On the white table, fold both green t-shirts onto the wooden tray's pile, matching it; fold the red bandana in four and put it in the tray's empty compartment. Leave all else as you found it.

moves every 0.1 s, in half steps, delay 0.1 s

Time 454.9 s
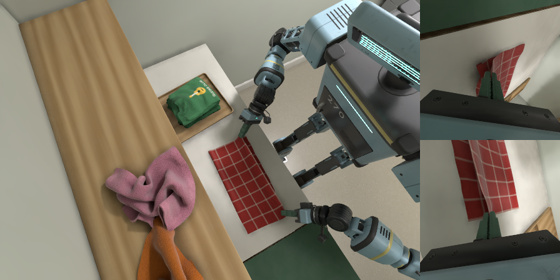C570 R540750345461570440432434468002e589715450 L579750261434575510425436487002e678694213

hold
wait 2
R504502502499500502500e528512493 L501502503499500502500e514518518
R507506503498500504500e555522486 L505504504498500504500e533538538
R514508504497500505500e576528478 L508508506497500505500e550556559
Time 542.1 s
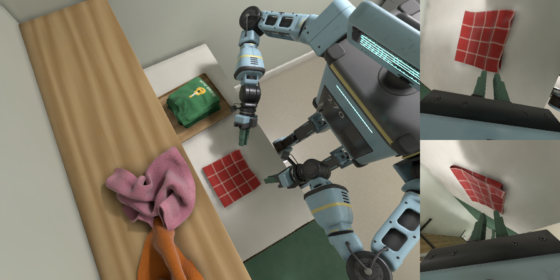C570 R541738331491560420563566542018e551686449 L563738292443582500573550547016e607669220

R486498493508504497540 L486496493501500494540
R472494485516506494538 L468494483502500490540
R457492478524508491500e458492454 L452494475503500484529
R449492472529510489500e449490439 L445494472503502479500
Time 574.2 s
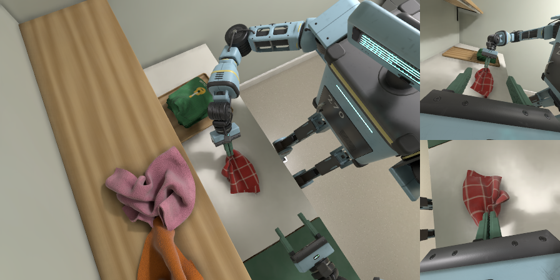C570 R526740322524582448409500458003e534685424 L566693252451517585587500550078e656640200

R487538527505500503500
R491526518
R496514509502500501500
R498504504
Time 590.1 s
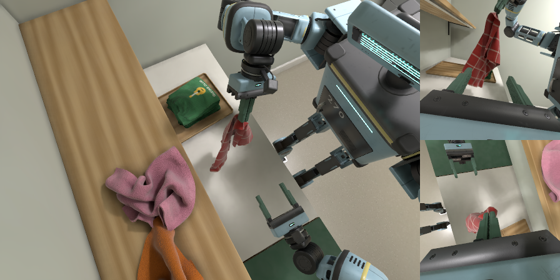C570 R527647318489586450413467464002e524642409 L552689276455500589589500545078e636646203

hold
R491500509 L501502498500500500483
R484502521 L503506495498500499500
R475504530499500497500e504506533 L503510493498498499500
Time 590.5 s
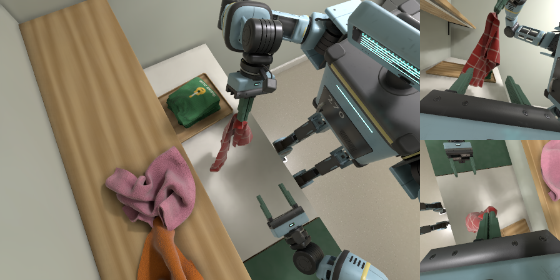C570 R526647319488586450413467464002e524643409 L552689275455500589589500545065e636646203

R473506534500498496500e506508538 L503510493498498499500
R472512536500498496500 L506516492
R471518533500498496500 L510520489498500499500
R476528527501498494500 L513532486496498498500
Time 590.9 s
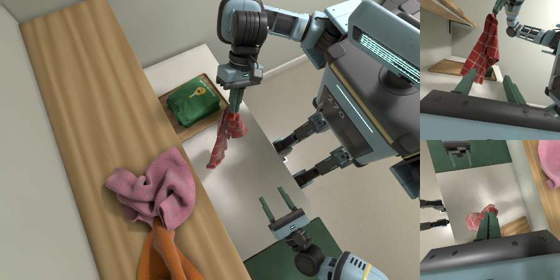C570 R520649326491586449412469463002e525645417 L553692273454501589589500546061e637647202

R483532518500498491500 L515536483495498497500
R491542509498496490500 L519540483496498498500
R496546503496494489500 L518540484496498498500
R500548500496494489500 L518542486496498498500
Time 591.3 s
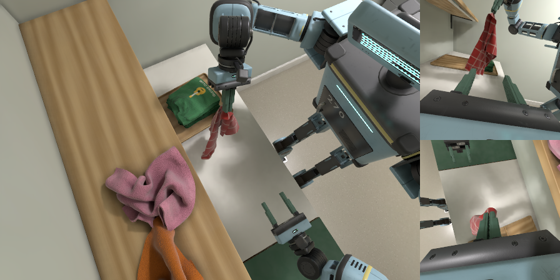C570 R517657330499586448411475461002e527650422 L557700270453505588588500547061e639649202

R503548499496496489500 L517542488496498498500
R508546493496496489500 L516540490496498498500
R513542486496494489500 L513536491496498498500
R519536478497494492500 L510532494496498498500
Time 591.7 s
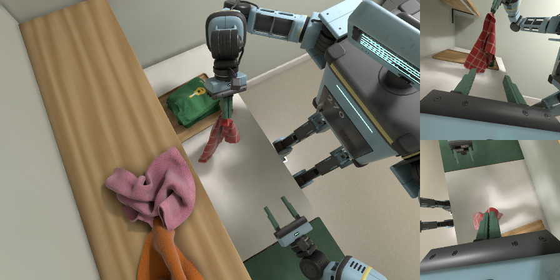C570 R518667329507584446411481459002e528657425 L560709267452508587587500549061e641653201

R524532472499496493500 L507528494496498498500
R528528469 L504522495
R529526467499498497500 L506520496499500497500
R529522467497498496500 L506518496498500499500
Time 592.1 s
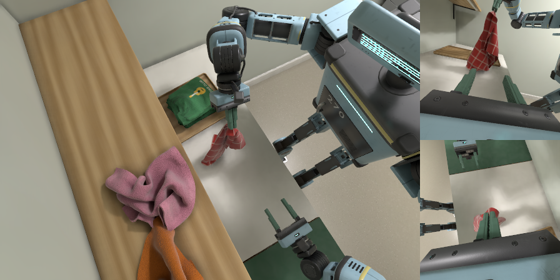C570 R523673323512583445411484456002e527661422 L562714266451510586587500549061e641655201

R529522467499498497500 L505518498498500499500
R529522467499498497500 L504518497498500499500
R530520465499498497500 L504520497498500499500
R528520464499498497500 L505520498498498499500
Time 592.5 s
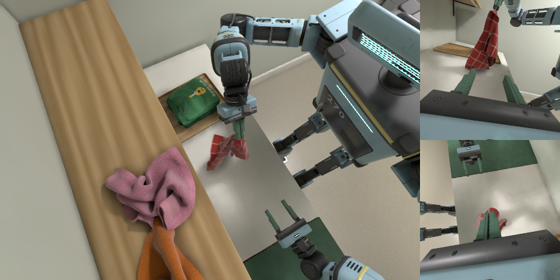C570 R530678315515582445412486455002e526664417 L563718266451511586587500549061e641657202

R530522465 L504520500496498498500
R529522467501496498500 L504522500
R529522467499496497500 L504522500498500499500
R528520464499498497500e497506474 L505522498499500497500
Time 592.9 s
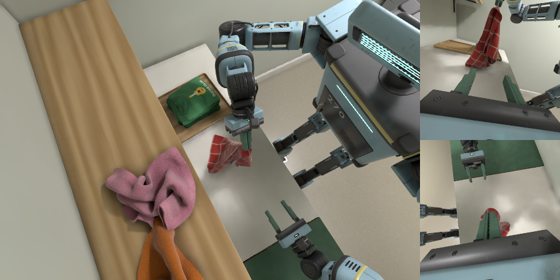C570 R536683308518582445413487453002e525667410 L564723265450513586586500550061e641659202

R530518465500498496500 L504522497497498496500
R530518465500496496500 L503522499496498498500
R530520465 L504520500
R530518463499498497500 L504520500498500499500
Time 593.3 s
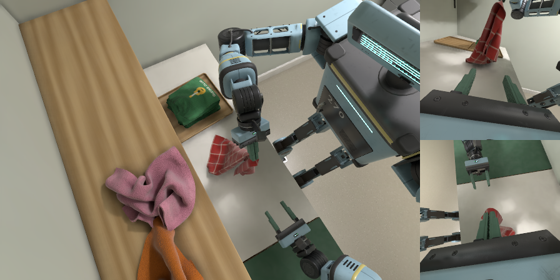C570 R542687300521581445413490451002e525669404 L565727265450515585586500551061e640661202

R530514465499496497500 L503520499496498498500
R523510471 L502516501
R516506481501498498500 L502510501
R508504493501500498500
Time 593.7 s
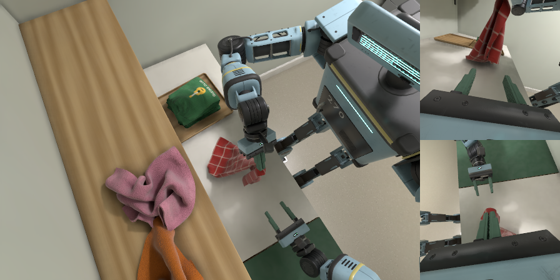C570 R548690293523581445414491450002e525671396 L565731265449517584586500552061e640662202

hold
R500500500
hold
hold
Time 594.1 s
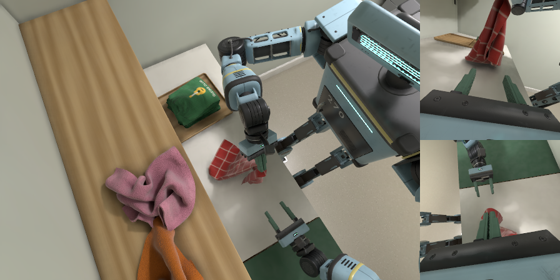C570 R548690293524581446414491450002e525671395 L565731265449517584586500552061e640663202

hold
hold
hold
hold
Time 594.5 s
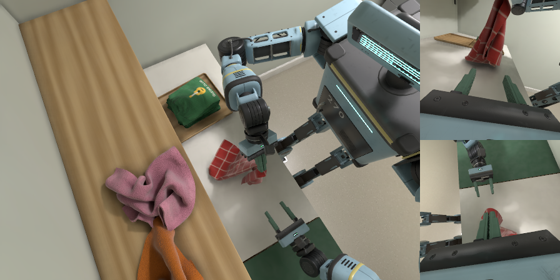C570 R548690293524581446414491450002e525671395 L566731265449517584586500552061e640663202

hold
hold
hold
hold
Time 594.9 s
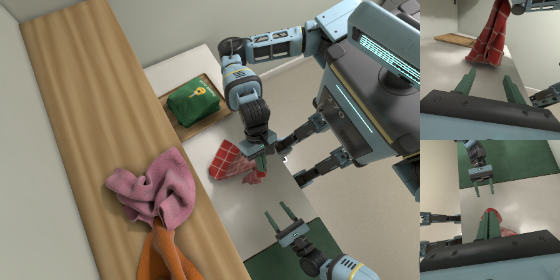C570 R548690293524581446414491450002e525671395 L566731265449517584586500552061e640663202

hold
hold
hold
hold
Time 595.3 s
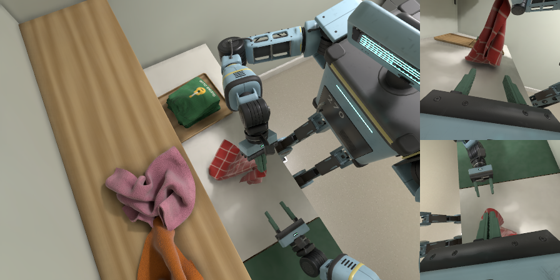C570 R548690293524581446414491450002e525671395 L566731265449517584586500552061e640663202

hold
hold
hold
hold
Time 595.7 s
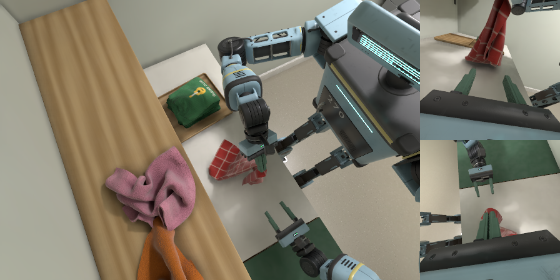C570 R548690293524581446414491450002e525671395 L566731265449517584586500552061e640663202

hold
hold
hold
hold
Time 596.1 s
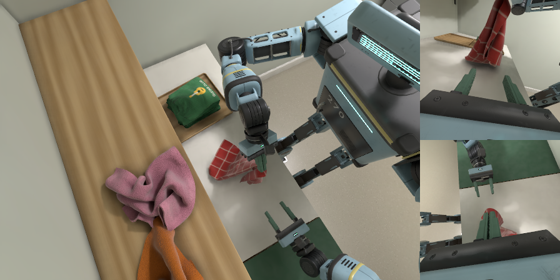C570 R548690293524581446414491450002e525671395 L566731265449517584586500552061e640663202

L489500499500506500488
L479502503502514501500
L468502507502520501500
L463502507504524500500
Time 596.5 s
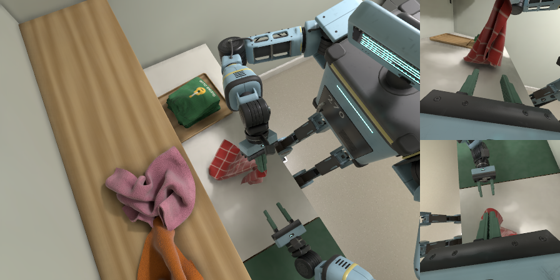C570 R548690293523581446414491450002e525671395 L563732265455517588589500546049e635663204

L463502509504526502500
L464504512504526502500
L465502514504524502500
L466502517504524502500
